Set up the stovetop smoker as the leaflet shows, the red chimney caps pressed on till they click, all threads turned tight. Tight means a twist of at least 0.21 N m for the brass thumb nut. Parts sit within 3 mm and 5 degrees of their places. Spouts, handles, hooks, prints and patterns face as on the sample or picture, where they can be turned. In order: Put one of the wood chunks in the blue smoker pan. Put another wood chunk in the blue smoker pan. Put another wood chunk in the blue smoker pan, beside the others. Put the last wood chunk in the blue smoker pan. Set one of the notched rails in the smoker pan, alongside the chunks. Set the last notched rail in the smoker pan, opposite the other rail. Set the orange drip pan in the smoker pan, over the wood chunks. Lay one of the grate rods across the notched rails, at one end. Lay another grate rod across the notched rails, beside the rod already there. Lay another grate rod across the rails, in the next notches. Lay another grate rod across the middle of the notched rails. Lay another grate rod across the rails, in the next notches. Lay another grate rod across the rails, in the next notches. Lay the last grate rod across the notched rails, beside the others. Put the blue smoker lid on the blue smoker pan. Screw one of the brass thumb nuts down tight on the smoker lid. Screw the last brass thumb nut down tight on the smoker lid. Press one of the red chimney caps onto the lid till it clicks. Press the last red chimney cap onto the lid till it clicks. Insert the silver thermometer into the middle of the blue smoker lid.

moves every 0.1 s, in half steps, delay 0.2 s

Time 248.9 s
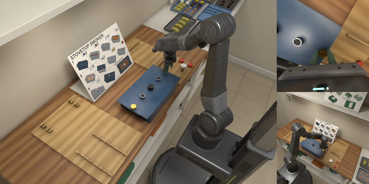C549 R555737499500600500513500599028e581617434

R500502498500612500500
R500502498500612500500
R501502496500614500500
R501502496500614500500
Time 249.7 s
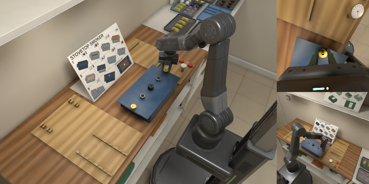C549 R555737499500600500599500489028e581617434

R501502496500612502500
R501502496500612502500
R501502496500614500500
R501502496500614500500
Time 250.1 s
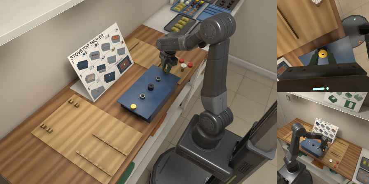C549 R556737499500600500550500414028e581617434

R501502496500612500500
R501502496500612500500
R500502498500604500500
R500502498500566500500
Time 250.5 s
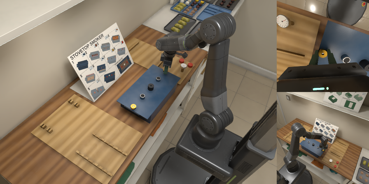C549 R556737499500600500470500405028e581617434

R500502498500526500500
hold
hold
R500502498500500500510
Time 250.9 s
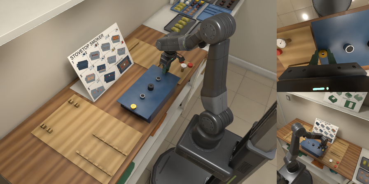C549 R556737498500600500435500424028e581617434

R500502498500500500508
hold
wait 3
R500498498500492500500
R500498498500454500500
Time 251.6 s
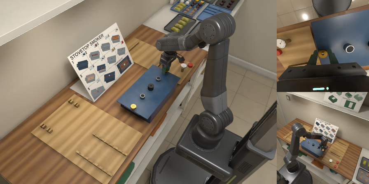C549 R556737499500600500435500424036e581617434

R500498498500414500500
R500500498500394500500
R500500498500390500500
R500498498500388500500
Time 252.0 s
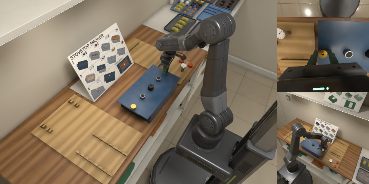C549 R556737498500600500464500407036e581617434

R500498498500388500500
R500498498500390500500
R500498498500390500500
R500498498500388500500
